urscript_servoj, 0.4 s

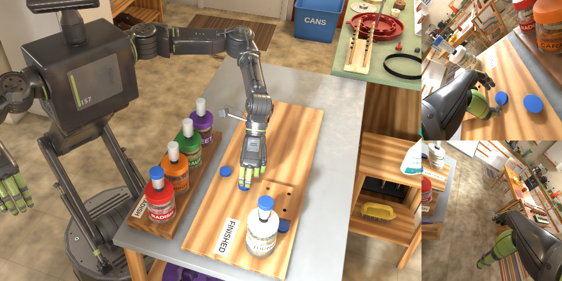R joints 53 83 -12 127 87 -98 39, 359 -351 281, 0 0 -100, 100 0 0, 96, tips 15 -12 123, 21 106 124, 4 106 125, -13 107 122, -28 104 102. L joints 88 55 -97 91 100 -46 -20, 539 222 62, 0 0 -100, -64 77 0, 49, tips 15 -15 124, 24 -79 125, 6 -79 125, -10 -40 66, -22 -39 60. Torso joints 375. Base. Camera 1112 -414 991, -56 48 -68, 65 76 0
servoj([0.9258, 1.4421, -0.2011, 2.2252, 1.5224, -1.7103, 0.6822]) # right
rq_move(0) # right
set_thumb([0.015, -0.012, 0.123]) # right
set_index([0.021, 0.106, 0.124]) # right
set_middle([0.004, 0.106, 0.125]) # right
set_ring([-0.013, 0.107, 0.122]) # right
set_little([-0.028, 0.104, 0.102]) # right
servoj([1.5273, 0.9618, -1.6865, 1.5931, 1.7451, -0.7986, -0.3430]) # left
rq_move(125) # left
set_thumb([0.015, -0.015, 0.124]) # left
set_index([0.024, -0.079, 0.125]) # left
set_middle([0.006, -0.079, 0.125]) # left
set_ring([-0.010, -0.040, 0.066]) # left
set_little([-0.022, -0.039, 0.060]) # left
set_torso([0.375])
set_base([0.000, 0.000, 0.0000])

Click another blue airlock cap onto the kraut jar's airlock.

servoj([1.5056, 0.9558, -1.6917, 1.5944, 1.7279, -0.7749, -0.3359]) # left
rq_move(124) # left
set_little([-0.021, -0.039, 0.060]) # left
set_base([0.000, 0.000, 0.0001])
